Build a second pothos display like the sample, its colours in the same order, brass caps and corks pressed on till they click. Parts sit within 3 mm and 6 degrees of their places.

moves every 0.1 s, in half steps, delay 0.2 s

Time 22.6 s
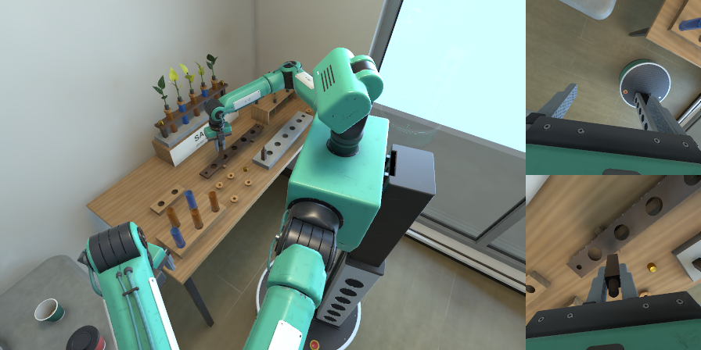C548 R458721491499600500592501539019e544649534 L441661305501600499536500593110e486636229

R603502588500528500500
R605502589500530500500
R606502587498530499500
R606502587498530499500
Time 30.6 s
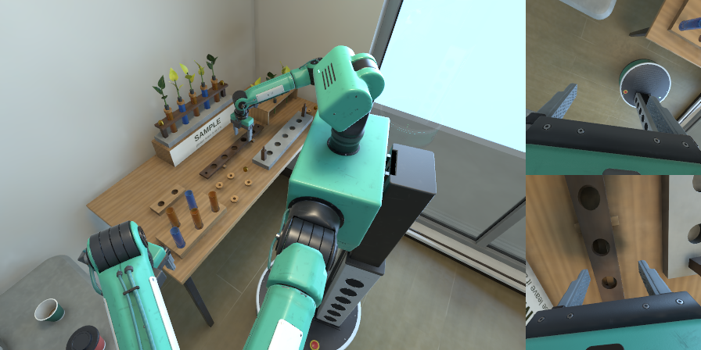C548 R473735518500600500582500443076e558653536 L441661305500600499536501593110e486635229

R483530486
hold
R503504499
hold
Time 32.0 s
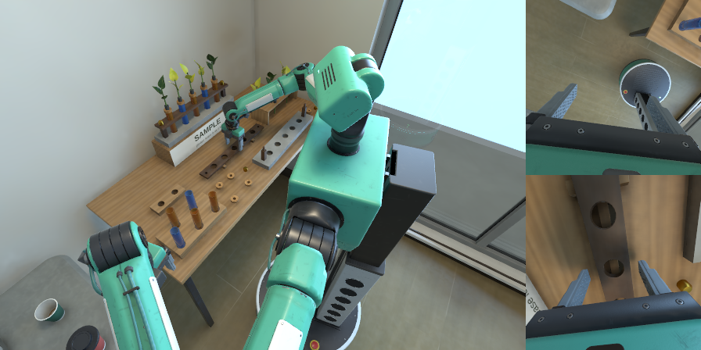C548 R466742514500600500582500443076e551655535 L441661305500600499536500593110e486636229

R503526499
R503522499
R500516500500500500460
R500506500500500500460
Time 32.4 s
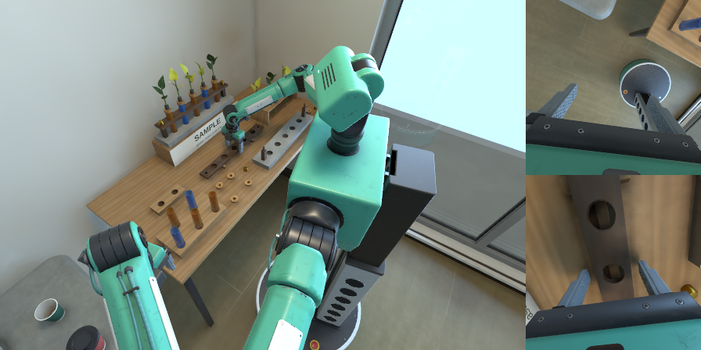C548 R466748513500600500582500443076e550658534 L441661305500600499536500593110e486636229

R503502499500500500460
R503500499500500500490
R503500499500500500490
R503500499500500500490
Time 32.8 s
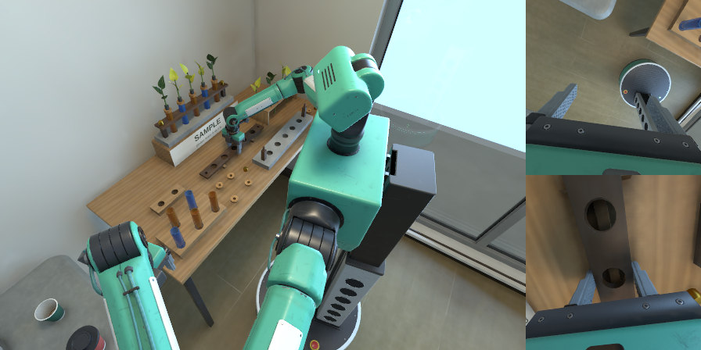C548 R466749513500600500582500443053e550658534 L441661305500600499536500593110e486636229

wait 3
R503480499
R504456500
R512424503
R528408508
R550404515
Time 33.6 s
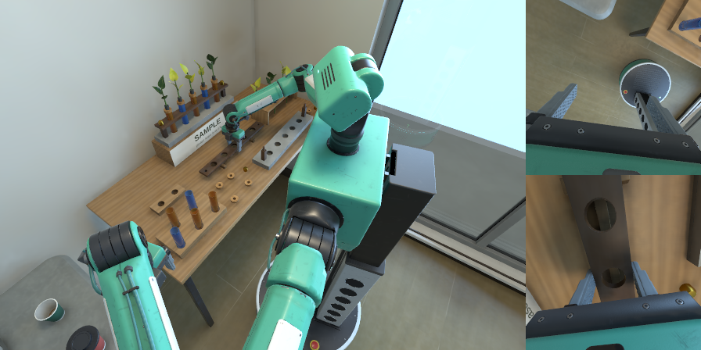C548 R467741514500600500582500443053e552655535 L440661305501600499536501593110e486636229

R570414521500498500500
R589432528
R598450532
R607470533498500499500
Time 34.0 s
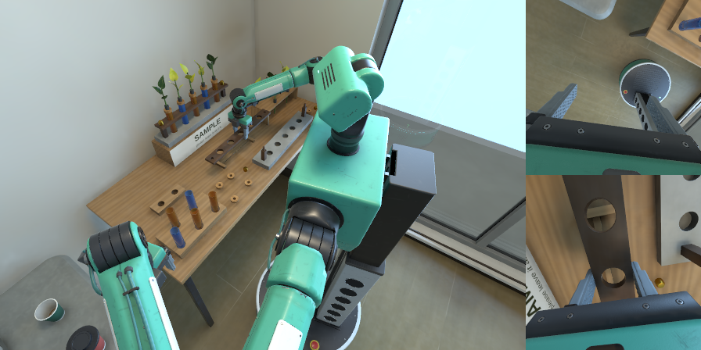C548 R480724518500600501583501444053e569648538 L441661305500600499536500593110e486636229

R609482534
R610490535
R610494535500498500500
R613498535
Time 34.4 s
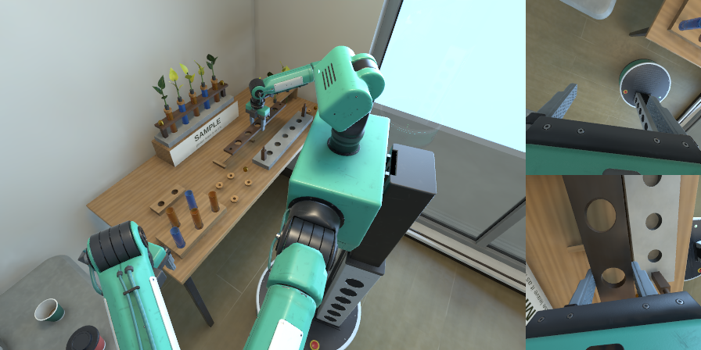C548 R502719526500600500583500444053e593643535 L441661305501600499536501593110e486635229

R610500535
R603504533e583482463
R589508528e570490464
R564514519
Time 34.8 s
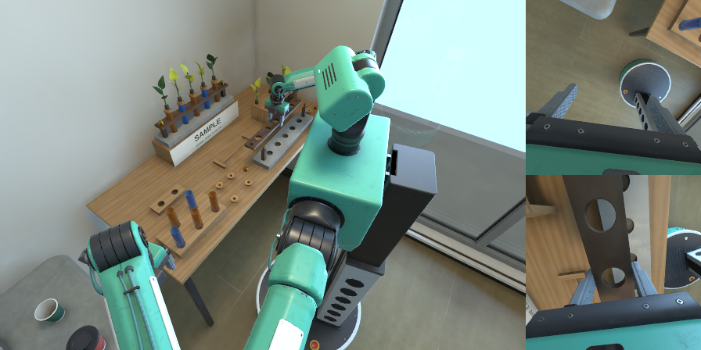C548 R524720534500600500583500445053e614638528 L441661305500600499536501593110e486635229

R540516512
R520510506
hold
hold
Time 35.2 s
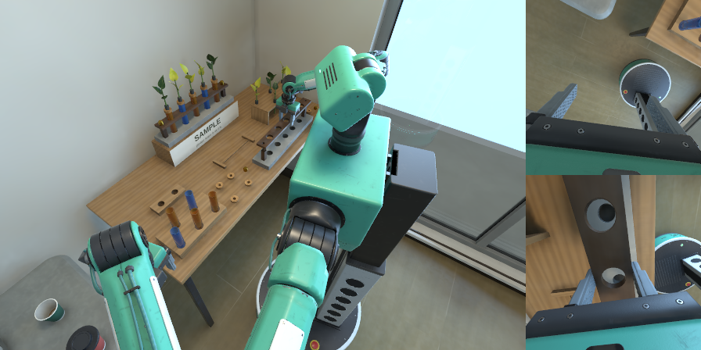C548 R534723538500600500583500445053e621637524 L441661305500600499536501593110e486635229

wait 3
R502498497
R500498496
R502498497500498500500
R501498498
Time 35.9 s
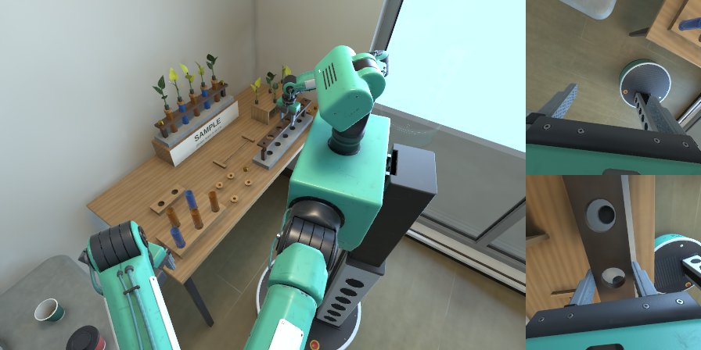C548 R534723537500600500583500445053e621636524 L441661305500600499536501593110e486635229

R501498498500500500500
hold
R501500498
R502504501
R502506501
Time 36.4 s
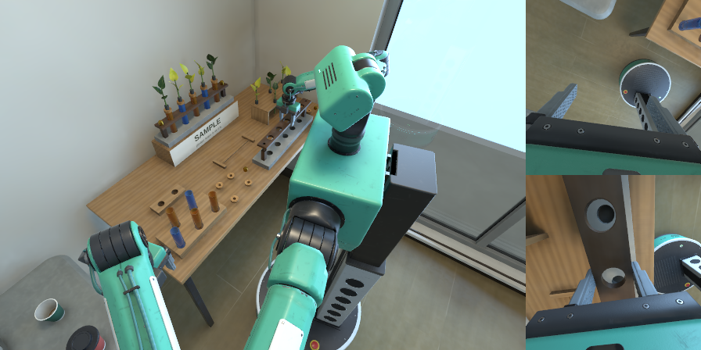C548 R534723537500600500584500445053e621636524 L441661305500600499536501593110e486635229

R503506499502500501500
R501506498
R501508498
R500508500
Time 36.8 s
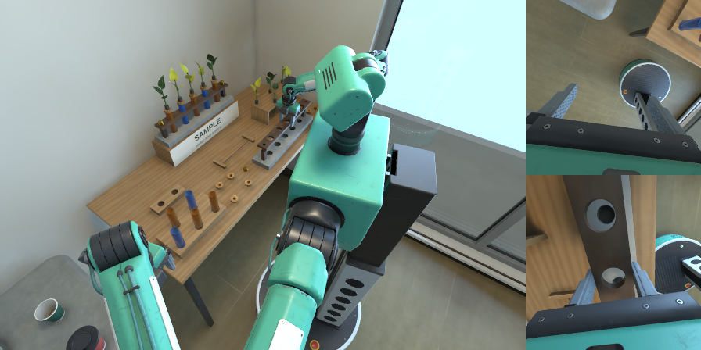C548 R534725537500600500584500445053e620636524 L441661305500600499536501593110e486635229

R500510500
R501510498
R503508499
R503508499
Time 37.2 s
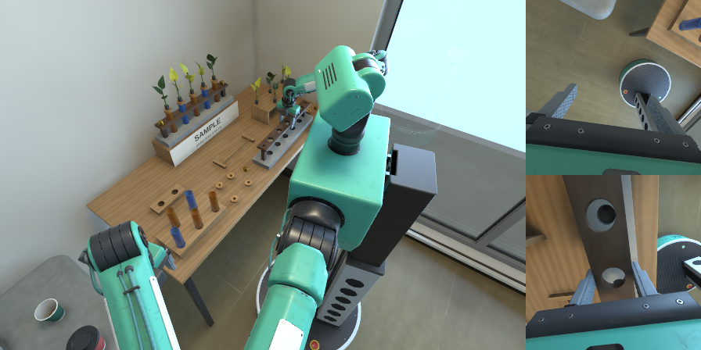C548 R534727537500600500584501445053e619637525 L441661305500600499536501593110e486635229

R503508499
R501510498
R501508498
R501504498
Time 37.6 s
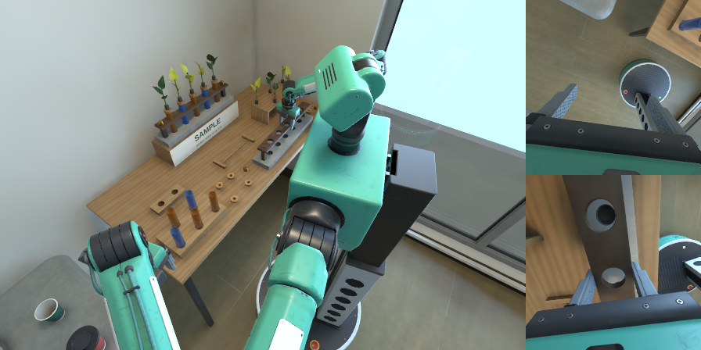C548 R534729538500600500584501445053e618637525 L441661305500600499536501593110e486635229

hold
hold
R501500498500500500523
hold
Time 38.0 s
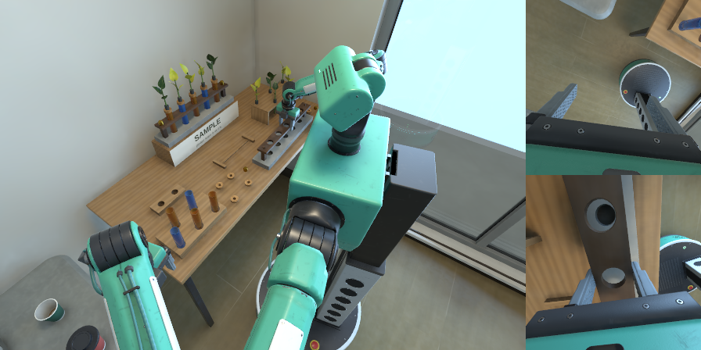C548 R534730538500600500584501445053e618637525 L441661305500600499536501593110e486635229

hold
hold
R503488499
R503470499
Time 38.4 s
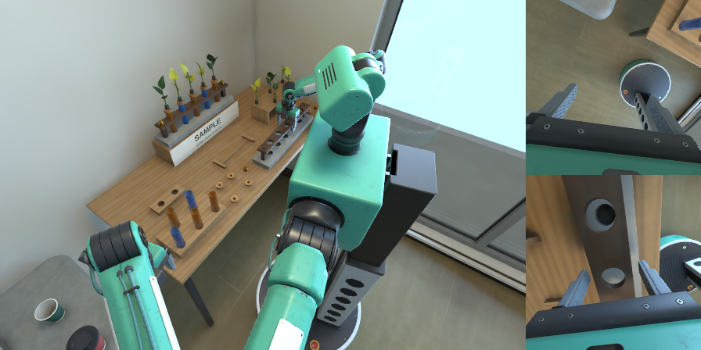C548 R534731537500600500584500445076e618637525 L441661305501600499536501593110e486635229

R499450494500498500500
R491434487500494500500
R476434470500488500500
R453448448500480500500
